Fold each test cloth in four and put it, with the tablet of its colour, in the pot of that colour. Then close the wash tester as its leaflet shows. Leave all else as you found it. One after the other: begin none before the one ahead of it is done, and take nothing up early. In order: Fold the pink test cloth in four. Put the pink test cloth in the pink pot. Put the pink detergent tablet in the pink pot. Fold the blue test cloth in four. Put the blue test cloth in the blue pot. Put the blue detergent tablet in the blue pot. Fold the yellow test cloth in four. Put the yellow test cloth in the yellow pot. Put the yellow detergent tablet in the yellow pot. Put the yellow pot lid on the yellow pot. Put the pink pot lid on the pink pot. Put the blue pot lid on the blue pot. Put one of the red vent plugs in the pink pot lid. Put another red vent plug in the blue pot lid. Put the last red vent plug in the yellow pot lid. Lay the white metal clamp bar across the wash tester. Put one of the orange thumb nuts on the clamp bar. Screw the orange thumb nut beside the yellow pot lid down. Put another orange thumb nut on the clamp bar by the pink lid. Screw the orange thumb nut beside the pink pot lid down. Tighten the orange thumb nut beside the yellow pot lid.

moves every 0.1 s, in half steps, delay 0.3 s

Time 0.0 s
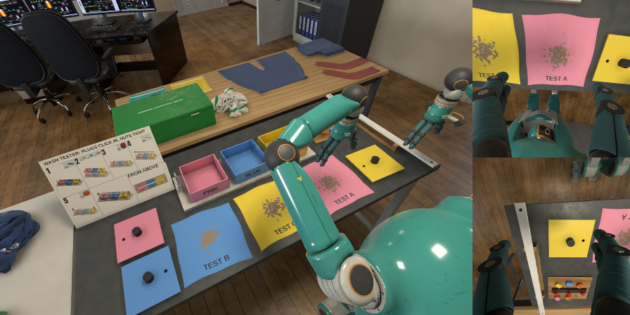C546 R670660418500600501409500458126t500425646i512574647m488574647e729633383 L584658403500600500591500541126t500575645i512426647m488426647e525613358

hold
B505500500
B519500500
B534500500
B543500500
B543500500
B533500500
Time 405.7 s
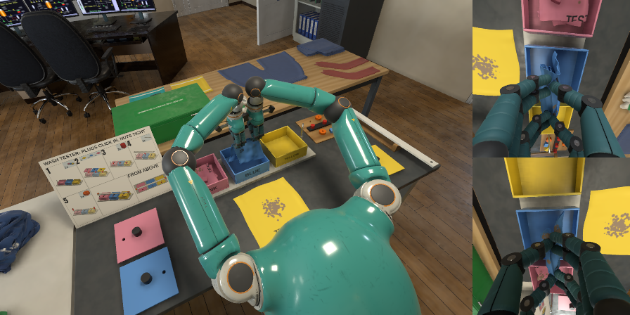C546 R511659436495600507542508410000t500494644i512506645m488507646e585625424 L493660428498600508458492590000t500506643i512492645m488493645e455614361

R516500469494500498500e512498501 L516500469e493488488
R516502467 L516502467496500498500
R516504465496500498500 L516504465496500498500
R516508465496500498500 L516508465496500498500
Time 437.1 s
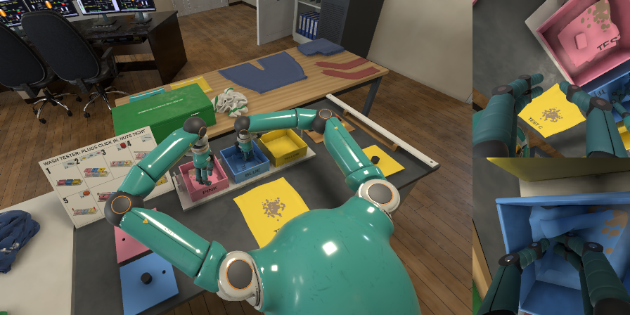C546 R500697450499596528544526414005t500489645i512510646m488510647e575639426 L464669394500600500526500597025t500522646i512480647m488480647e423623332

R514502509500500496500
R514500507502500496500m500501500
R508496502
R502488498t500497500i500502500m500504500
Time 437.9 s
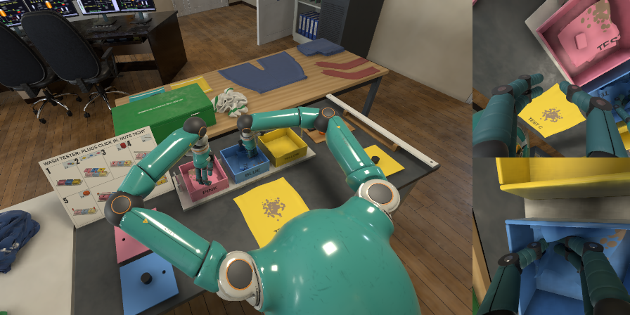C546 R504694451503595530545526414008t500487645i512512646m488512646e577637426 L464669394500600500526500597025t500522646i512480647m488480647e423623332

R508440490480504505500 L500500500
R511442488478504505500t500496500i500504500m500504500
R511448488480504505500m500503500
R510456490484504505500t500497500i500503500m500503500
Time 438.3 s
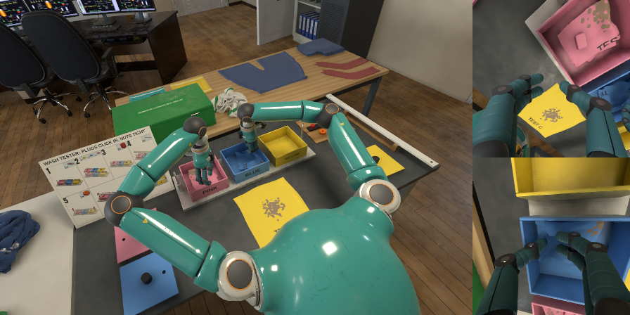C546 R505682449500598520542518411017t500483646i512516646m488516646e579632425 L464669394500600500526500597025t500522646i512480647m488480647e423623332

R510468494488504503500
R506482496
R502492498498500500500
R500498500498500500500
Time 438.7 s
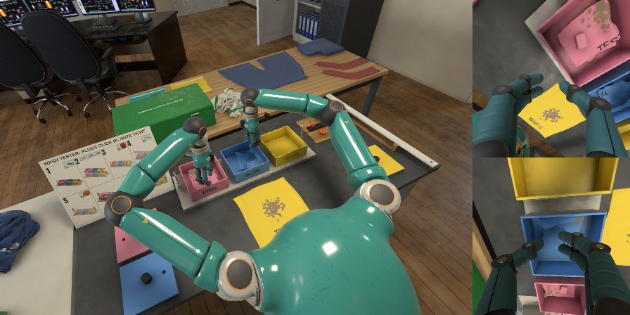C546 R508672447497600508539508408024t500479646i512520646m488520647e581630425 L464669394500600500526500597025t500522646i512480647m488480647e423623332

R500500500
hold
R502500500
R508498502 L502500506500504500500
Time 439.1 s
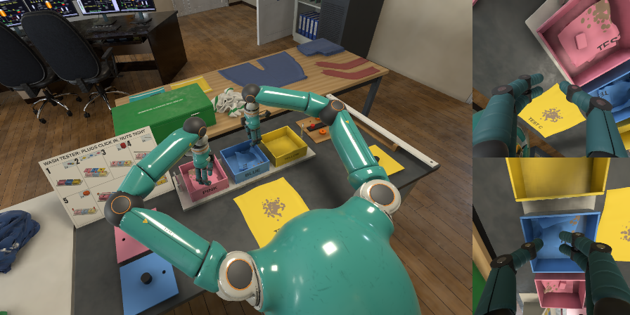C546 R508672446497600506539507408024t500479646i512520646m488520647e581630425 L464669394500600500526500597025t500522646i512480647m488480647e423623332

R518494505t500499500m500501500 L505498512500508500500
R536488510498502500500 L509498524500512500500
R551482516496504498500t500499500i500501500m500501500 L512498535500516500500t500499500i500501500m500501500
R565480521496504498500m500501500e550488500 L518498545500522500500
R571478521496504498500t500499500i500502500m500502500 L520498549500526500500
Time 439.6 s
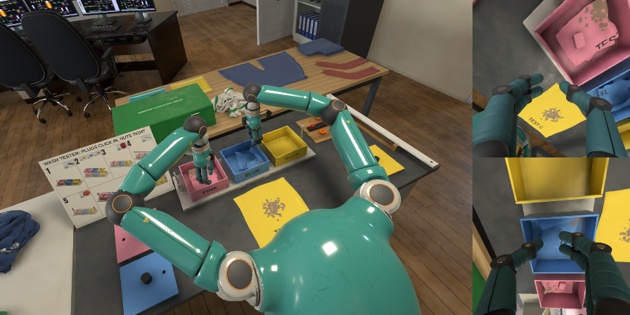C546 R511671447497600506539507408025t500478646i512520646m488520647e584629425 L464669396500600500529500596025t500522646i512480647m488480647e425623335

R575480524496506498500t500499500 L522498549500526500500t500499500m500501500
R575484526494506498500t500498500i500502500 L522498549500526500500i500501500
R575490530494504498500m500501500 L522498549502526500500t500499500m500501500
R573494531496504498500m500501500e546498496 L522498547502526500500
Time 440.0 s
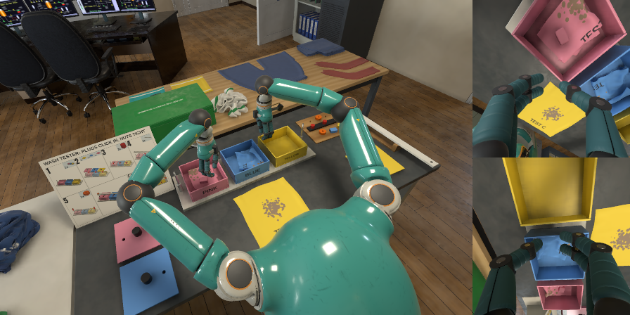C546 R525666451498600503536504407027t500477646i512522646m488522647e596628425 L468668406500600500545500589023t500521646i512480647m488480647e430623345

R572498533498506498500e546498494 L524500545500526500500t500499500i500501500m500501500
R572498533t500499500i500501500m500501500 L526500543500526500500
R574502536500504500500 L526500543502526502500t500496499i500504499m500503499
R574500536500504500500t500499500i500501500m500501500 L526500543502526500500t500498500i500502500m500502500
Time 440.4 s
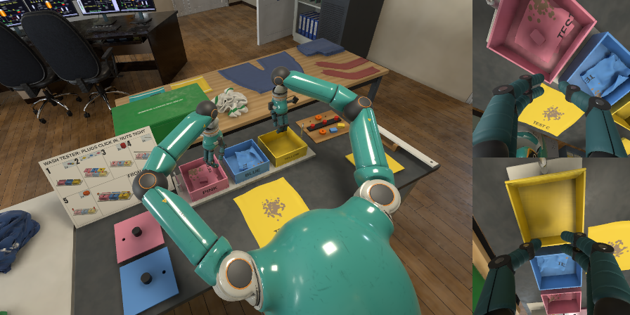C546 R541664458500600500532500405030t500476646i512523647m488523647e606628425 L473668416500600500562500578021t500520646i512481647m488481647e438624354

R574500534500504498500 L528502543502526498500t500497499i500503499m500502499
R574500534500504498500t500499500i500501500m500501500 L530504543504526496500t500500501i500501500m500501500
R574500536500504500500e537502488 L534508544504528494500
R572500533502504500500e533500490 L536514546504528492500t500501500i500499500m500499500
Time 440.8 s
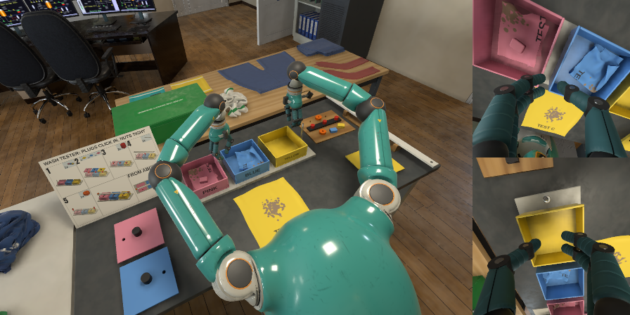C546 R558664465500600500529500404032t500475646i512524647m488524647e616630423 L479668426500600500576500565016t500517645i512484646m488483646e447626362

R570502533502504500500e529500489 L538518546504528492500t500499500i500500501m500501501
R568506533500504500500 L538522544502528494500i500499500m500499500
R569512531500504498500 L536524540502528494500t500495498i500502499m500502499
R569522531500504498500 L532526536504528494500t500499500i500502500m500502500
